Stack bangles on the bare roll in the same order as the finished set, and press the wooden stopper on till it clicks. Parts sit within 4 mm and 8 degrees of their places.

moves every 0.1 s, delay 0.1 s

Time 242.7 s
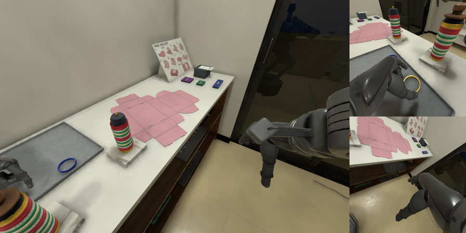C537 R546569304500600500499500600096t515488623i521606624m504606625r487607622l472604602e619552272 L378603297535582454420500439052t515499625i515408626m506457574r491460566l479461560e362555235

hold
hold
L501499499
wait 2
L501504499500500501500t500498500i500503500
L501510500
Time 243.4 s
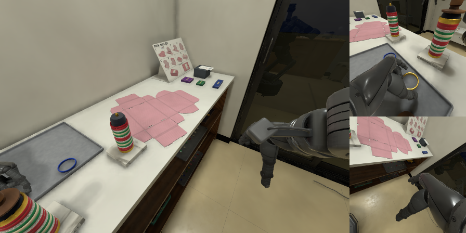C537 R546569304500600500499500600096t515488623i521606624m504606625r487607622l472604602e619552272 L377605296534582454420500440052t515499625i515408626m506457574r491460566l479461560e362556234

L501511500
L501507499t500498500
L501502499t500498500i500503500m500500499l500500499
Li500503500m500500497r500500498l500500498
Lt499498500i500504500r500500497l500500497
Lt499497500i500504500m500500497
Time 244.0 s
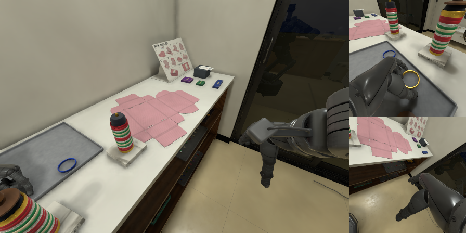C537 R546569304500600500499500600096t515488623i521606624m504606625r487607622l472604602e619552272 L377609296534582454420500440047t516496625i515411626m506457573r491460565l479461559e362556235

Lm500500497r499500497l500499498
L501501498t499497500i500504500r499499498
Lt499497500
L501502498i500504500l500500499
hold
Lt499496500i500504500r500500499
L501501498
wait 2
L501500499t499496500i500504500
L501497499
L501493499
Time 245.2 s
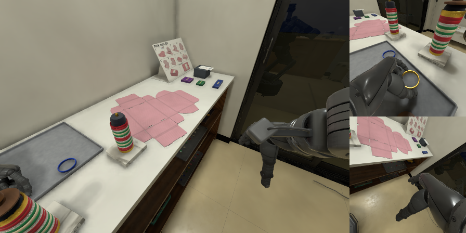C537 R546569304500600500499500600096t515488623i521606624m504606625r487607622l472604602e619552272 L377609296534582454420500440042t516493625i516416625m506457568r490459560l478460555e362556235

L501487498t499496500i499504500
L503482503500499500500
L507477511500497500500
L513472520500494500500t501496500i500504500
L518465528500492500500e502494511
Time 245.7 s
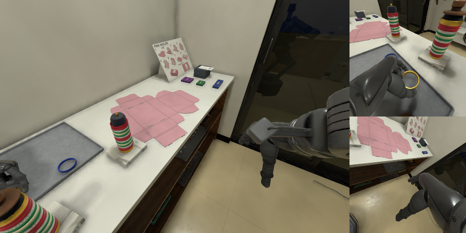C537 R546569304500600500499500600096t515488623i521606624m504606625r487607622l472604602e619552272 L379603298535582454421499439038t515491625i515418625m506457568r490459560l478460555e362555235

L522462531500490499500e502492514
L526460532500489499500
L529462530500489499500
L532463530500489499500
L534466528499489499500
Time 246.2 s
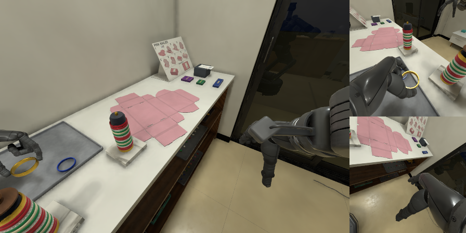C538 R546568303500600500499500600096t515488623i521606624m504606625r487607622l472604602e619551272 L390584313542581460432500427038t516490625i515418625m506457568r490459560l478460555e363552240

L537468527499489499500
L540470526500489499500
L543473524500489499500
L545476522500488499500
L548479520500488499500
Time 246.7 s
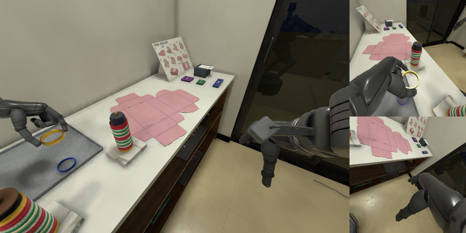C537 R546568303500600500499500600096t515488623i521606624m504606625r487607622l472604602e619551272 L408569327550580468446500416038t516490625i515418625m506457568r490459560l478460555e365549248

L549480520500489499500e507490515
L550481519500489499500
L549483519500489499500
L549486520500489499500
L542490518500490499500t499496500i501504500
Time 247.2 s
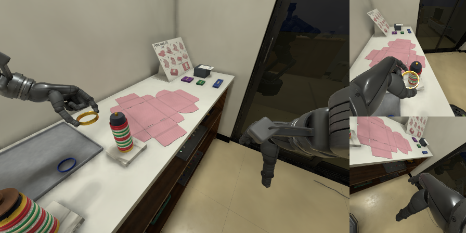C537 R546568304500600500499500600096t515488623i521606624m504606625r487607622l472604602e619551272 L432560338557579477464500407038t516490625i515418625m506457568r490459560l478460555e369545256

L533494515500491499500
L522498510501493499500
L513499506
L506500502500498500500e502496502
hold
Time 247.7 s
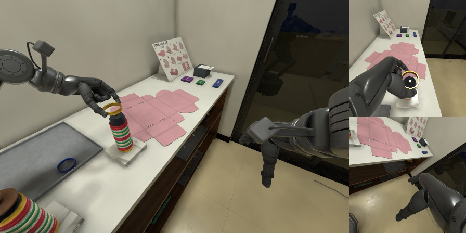C537 R546568303500600500499500600096t515488623i521606624m504606625r487607622l472604602e618551271 L447558345560578485476500403038t514490625i515418626m506457568r490459560l478460555e373542263

hold
hold
hold
L501508500
L502516500
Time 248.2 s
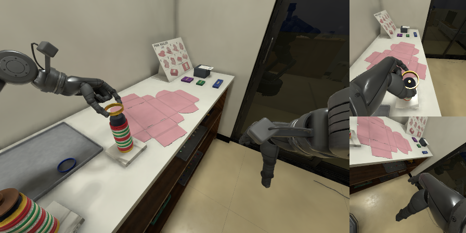C537 R546569304500600500499500600096t515488623i521606624m504606625r487607622l472604602e619552271 L448559346560578485477500403038t514490625i515418626m506457568r490459560l478460555e374541264

L502520500t502496500
L500518499
L499516499
L499513499
L500509499
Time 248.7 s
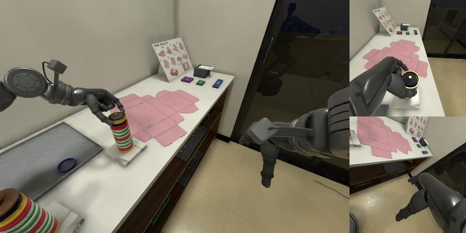C537 R546569304500600500499500600096t515488623i521606624m504606625r487607622l472604602e619552271 L448568346560578485477500403038t516490625i515418626m506457568r490459560l478460555e373545263

L501506499
hold
hold
L500499499
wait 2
L500498499t500498500i500502500
L499497499t499500500i499500500
L496492500t500501500i500499500
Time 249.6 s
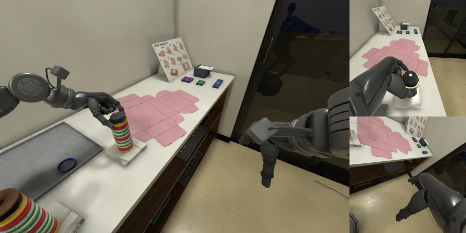C537 R546569304500600500499500600096t515488623i521606624m504606625r487607622l472604602e619552271 L448571346560578485477500403038t516490625i515418626m506457568r490459560l478460555e373546263

L494487500t500502500i500498500
L494478499500497500500t500503500i500498500
L493471495500494501500t500504500i500495500m500500502r500500502l500500502e498486494
L481476483500490502500t500502500m500500504
L467488470499486503500m500500504r500500503
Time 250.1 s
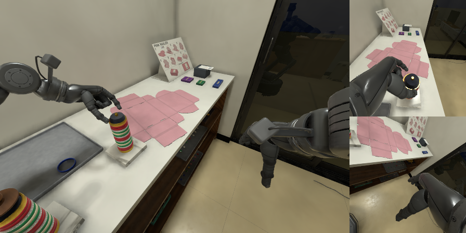C537 R546569303500600500499500600096t515488623i521606624m504606625r487607622l472604602e619552271 L445563346561579487480499402043t516493625i515415626m506457569r490459561l478460555e372543262

L457501463499484503500t499500500m500500503l500500502
L456507462499485503500i500499500m500500502r500500502
L456512463498485503500r500500502
L457513463498485503500l501500501
L458513463499484503500
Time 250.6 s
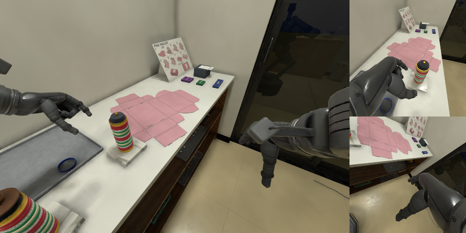C537 R546569304500600500499500600096t515488623i521606624m504606625r487607622l472604602e619552272 L426563330558581501506498400045t515494625i515412626m506457574r490459565l478460558e363546239

L458513463499485503500r500501501
L458513463498485504500l500501501
L457514464498485504500e502518451
L457514465498485503500e505519452
L457515466498485503500e508518454
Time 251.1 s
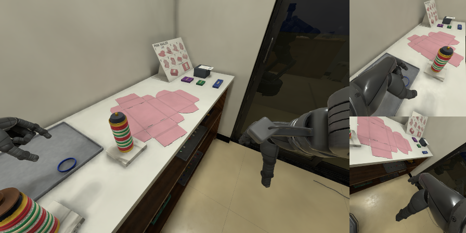C537 R546568304500600500499500600096t515488623i521606624m504606625r487607622l472604602e619552272 L404570313551585515533497406045t515494625i515412626m506457574r490460566l478461559e361555212

L457517467498484503500e511516456
L456519469499484504500e514513458
L456521472499485504500e514513462
L456522475498485503500e514510468
L455525478498484503500e513507473
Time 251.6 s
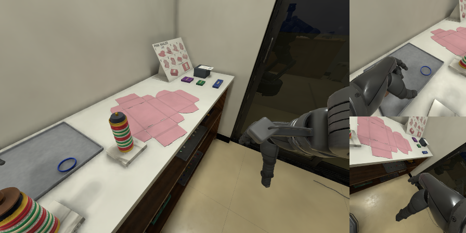C537 R546569304500600500499500600096t515488623i521606624m504606625r487607622l472604602e619552272 L381580298542587526557497418045t515494625i515412626m506457574r490460566l478461560e367563191

L455527481499484503500e513506475
L456529485499484504500e510503482
L460530489498485504500e506501490
L468524495499487503500e503502495
L477519498499489502500
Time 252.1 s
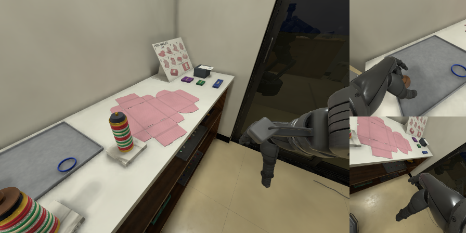C537 R546568304500600500499500600096t515488623i521606624m504606625r487607622l472604602e619552272 L359594289529590533577499436045t515494625i515412626m506457574r490460566l478461560e372566180

L486512500499493502500
L493506500
L497502500500499501500
hold
hold
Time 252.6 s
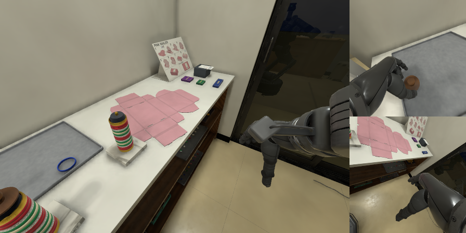C537 R546568303500600500499500600096t515488623i521606624m504606625r487607622l472604602e619551272 L351600288524591535583500444045t515494625i515412626m506457574r490460566l478461560e372565180

hold
hold
hold
L502498502
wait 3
L501506500i500502500
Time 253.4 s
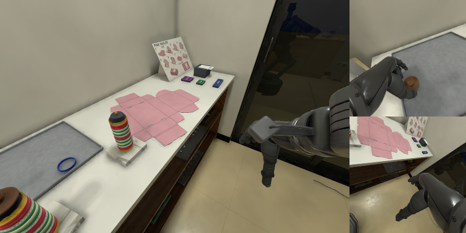C537 R546568304500600500499500600096t515488623i521606624m504606625r487607622l472604602e619551272 L351600289523591535583500444045t515494625i515412626m506457574r490460566l478461560e372565180

L502513499t500494500i500507500
L502515499t500491500i500511500
L501512500t500491500i500511500
L501507500t500492500i500512500
L501504500t500491500i500513500
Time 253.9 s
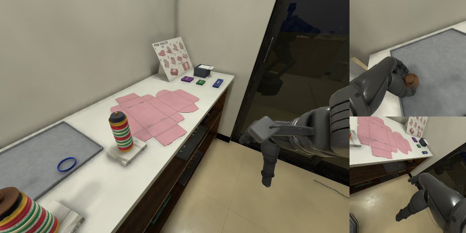C537 R546568304500600500499500600096t515488623i521606624m504606625r487607622l472604602e619551272 L352606289523591535583500444030t515486625i515424626m506457574r490460566l478461560e373565180

L501501500t500491500i500513500
Lt500489500i500507500
Lt500499499i500505499
Lt501491498i501510497m500500499r500500499l501500499
L500497500t502484495i503517494m500500497r500500497l501500497
L501494500t502477494i504522492
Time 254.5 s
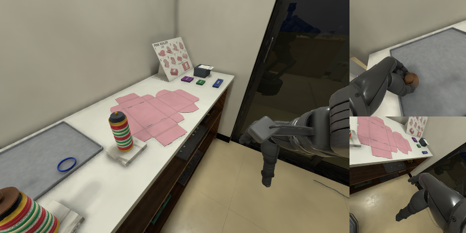C537 R546568304500600500499500600096t515488623i521606624m504606625r487607622l472604602e619551272 L352606289523591535583500444019t515480625i515435626m506457574r490460566l478461559e373565180

L501488500t502480495i503518494m500500497r500500497l501500497
L503483501t502486497i501511497m500500497r500500497l501499497e499502503
L510478506500503500500t502489498i500508498m500500497
L520474513500507500500m500500497r500500497l500500498
L531470519500512500500m500500497r500499497l500500498
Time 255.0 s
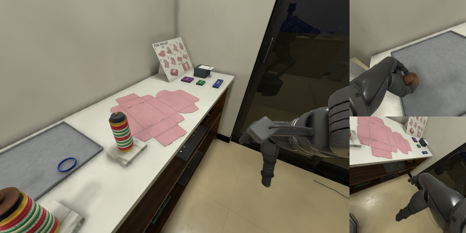C537 R546568304500600500499500600096t515488623i521606624m504606625r487607622l472604602e619552272 L353601290524591535583500444019t514480625i516437625m507457569r490460561l479460555e372566181

L538465524500515500500m500500497l500500498
L542463526500517500500e486494528
L544464527500518500500m500499497r500499498l500499499e487493533
L545465527500518500500l500499499e485492537
L546468528500517500500t502486497i502511496
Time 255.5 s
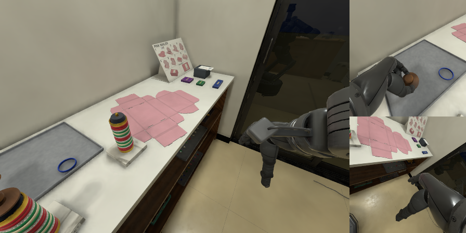C537 R546569304500600500499500600096t515488623i521606624m504606625r487607622l472604602e619552272 L371585301531591528566500425019t514480625i515437625m507456564r490459558l479460552e366563193

L547470529500517499500t502484497i502513496m500499499r499499499l500499499
L548472529500517499500t502482496i502515495
L549474529500518500500t502479495i502517494r500499499
L550476530500518500500t502486497i501511497r500498499
L551479531500517500500t502489498i501508498
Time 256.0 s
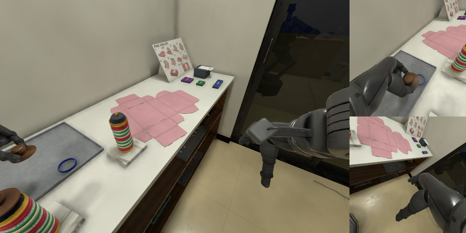C537 R546569304500600500499500600096t515488623i521606624m504606625r487607622l472604602e619552272 L394571315538591517541500409019t513480625i515437625m507455562r490458556l478458551e361555214

L551481531501517500500
L551482530501517499500
L551483530501517499500
L552484530500517500500e515481552
L552485531500517500500e519480552
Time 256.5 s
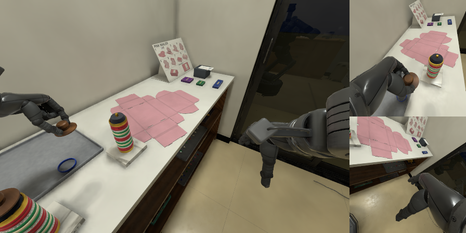C537 R546569304500600500499500600096t515488623i521606624m504606625r487607622l472604602e619552272 L419562330542591505512500401020t514480625i515437625m507455562r490457556l478458551e363546240

L551486530501517500500t502487498i502510498e523482550
L549489528501517500500t502485497i502512496e525486546
L541493523501514500500t502483496i502514495
L530496517501511499500t502489498i501509497
L518500510501507499500t502487498
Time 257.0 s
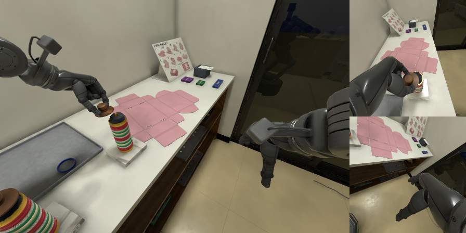C537 R546569304500600500499500600096t515488623i521606624m504606625r487607622l472604602e618552271 L443556344541591492483499401019t514480625i515437625m507455562r490457556l478458551e374537263

L510500505t502488498i501508498
L504500501500501500500
hold
hold
hold
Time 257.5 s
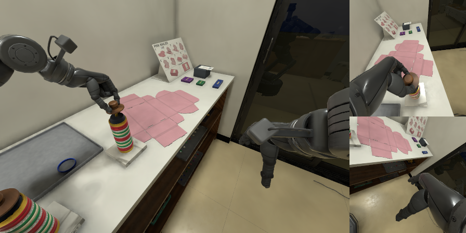C537 R546569304500600500499500600096t515488623i521606624m504606625r487607622l472604602e619552271 L449557347541591490477500403020t514480625i515437625m507455562r490457556l478458551e377537268

hold
hold
L499499498
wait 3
L500503500
L501507501
L501508501
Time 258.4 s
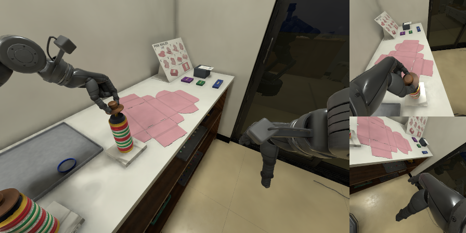C537 R546569304500600500499500600096t515488623i521606624m504606625r487607622l472604602e619552271 L448557347541591490477500403020t514480625i515437625m507455562r490457556l478458551e377538268

L501507500
L500506499
L500506499
L500507499t501487498i501510498
L500509499t501485497i502512497
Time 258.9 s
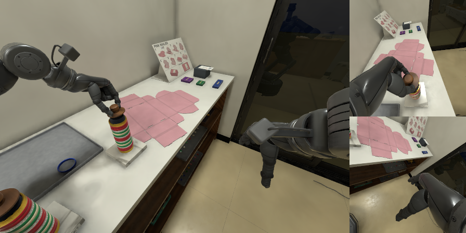C537 R546569304500600500499500600096t515488623i521606624m504606625r487607622l472604602e619552272 L448561347541590490477500403020t514480625i515437625m507455562r490457556l478458551e377539268

Lt501483497i502514496
Lt501480496i503516495
Lt501478495i503518494
Lt501476494i503519493
hold
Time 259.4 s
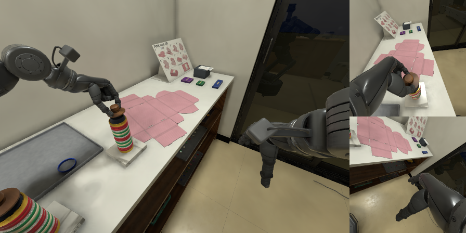C537 R546569304500600500499500600096t515488623i521606624m504606625r487607622l472604602e618552272 L448561348542590491477501403020t515481625i516437625m507455562r490457556l478458551e377540268

L501506498
L501502498
L500499498
L500496497
L500495496
L500495496t503479495i502516494
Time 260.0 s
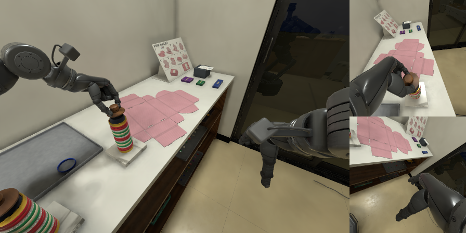C537 R546569304500600500499500600096t515488623i521606624m504606625r487607622l472604602e618552271 L448561347541591490477499403019t513481625i516438625m507455562r490457556l478458551e377539268

L500497497t503486497i501510497
Lt503488498i500508498
Li501508498
hold
hold
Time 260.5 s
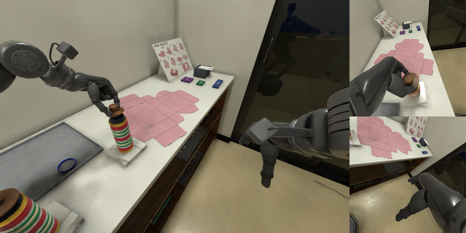C537 R546569304500600500499500600096t515488623i521606624m504606625r487607622l472604602e619552271 L448560346541591490477500403020t513481625i515437625m507455562r490457556l478458551e377539267

L503497498502500507500
L505496498503500512500e506486504
L505498498503500511500i501510497
L502504498t501488498i501509498
L500507499
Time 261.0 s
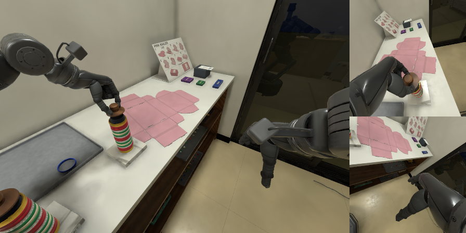C537 R546569304500600500499500600096t515488623i521606624m504606625r487607622l472604602e618552271 L449559346531595493477500403020t513481625i516437625m507455562r490457556l478458551e378535269

L499507499
L500506499
L500505499
hold
Lt502487498i502510497
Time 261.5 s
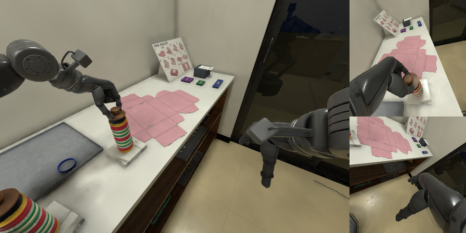C537 R546569304500600500499500600096t515488623i521606624m504606625r487607622l472604602e619552271 L449563346530595493477500403020t513481625i515437625m507455562r490457556l478458551e378536269

Lt502485497i502512496
Lt502483496i502514495
Lt504480496i502515495
L501502499t504477494i502518493
L500505499t504476494i502519493
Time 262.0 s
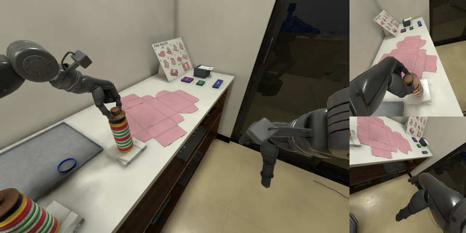C537 R546569304500600500499500600096t515488623i521606624m504606625r487607622l472604602e618552272 L449563346530595493477500403020t512481625i516438625m507455562r490457556l478458551e378537269

L500508499i503519493
L500510499
L500512499
L500513499
hold
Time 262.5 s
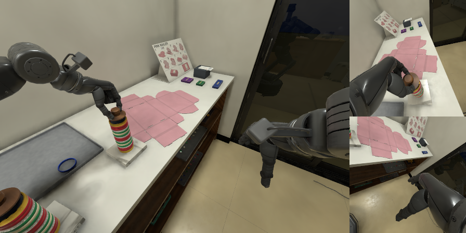C537 R546569304500600500499500600096t515488623i521606624m504606625r487607622l472604602e618552272 L449563347530595494477501403020t513481625i516438625m507455562r490457556l478458551e378537269

hold
L501506499
L501501498
L501498498
L500496498
L500495498
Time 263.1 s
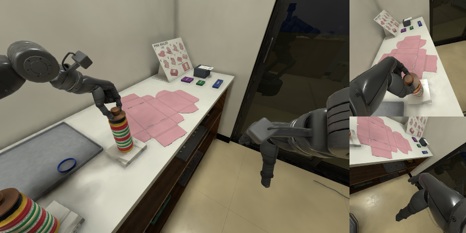C537 R546569304500600500499500600096t515488623i521606624m504606625r487607622l472604602e619552271 L449563346530595493477500403020t513481625i516438625m507455562r490457556l478458551e378537269

Lt503482496i501512496
Lt503480496i502515495
Lt503478495i502517494
Lt504476494i503519492
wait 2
L500497499t502488498i502510497
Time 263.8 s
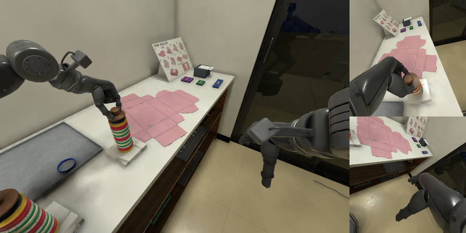C537 R546569303500600500499500600096t515488623i521606624m504606625r487607622l472604602e619552271 L449563346530595493477500403019t513480624i515438625m507455562r490457556l478458551e378537268

Lt499500500i500500501
Lt500501500i500499500
L500497499t500502500i500499500
L500495499t500504500i500499499
L499489498t500504500i500498500
L497480496t501507500i500488500m500501504r500502504l500501503
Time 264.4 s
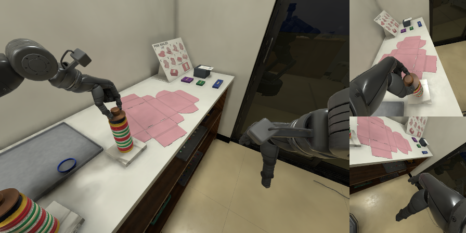C537 R546569304500600500499500600096t515488623i521606624m504606625r487607622l472604602e619552271 L449562346530595493477500403023t513482624i515435625m507455562r490457556l478458551e378537269

L493475491t502510500i500483500m500502507r500501503
L483474481t502513500i500481500m500501508r500502507l501502506
L473478470i500487500m500500507r500501504e484496474
L468484464t501503500r500500504l500500503
L467487463m499500503r500500502l500500502
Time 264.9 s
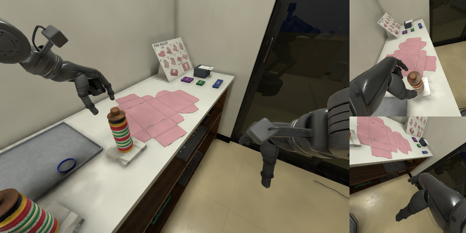C537 R546569304500600500499500600096t515488623i521606624m504606625r487607622l472604602e618552271 L443551340530595493477500403046t514496625i515413625m507456571r490459562l479461557e375534263

L471490467r500500502l500500502
L476492472
L483494479r500501501
L488496485r500501501
L494497492
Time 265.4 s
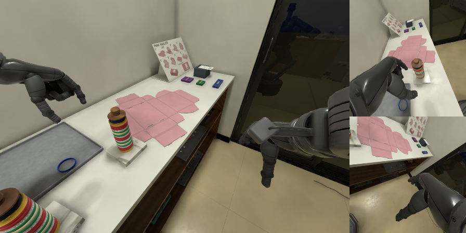C537 R546569304500600500499500600096t515488623i521606624m504606625r487607622l472604602e619552272 L430547325530595493477500403047t515496625i515411625m506456574r490459565l478460559e367537249

Lr500500501
hold
hold
hold
hold
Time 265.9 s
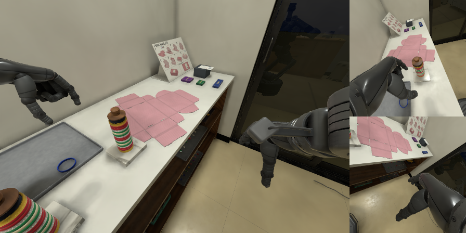C537 R546569304500600500499500600096t515488623i521606624m504606625r487607622l472604602e619552272 L428546323530595493477500403047t515496625i515411625m506456574r490460566l478460559e366538247

hold
hold
hold
hold
hold
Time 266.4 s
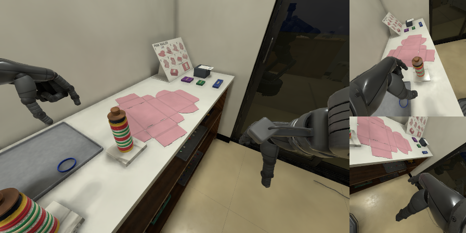C537 R546569304500600500499500600096t515488623i521606624m504606625r487607622l472604602e619552272 L428546323530595493477500403047t515496625i515411625m506456574r490460566l478460559e366538248

done
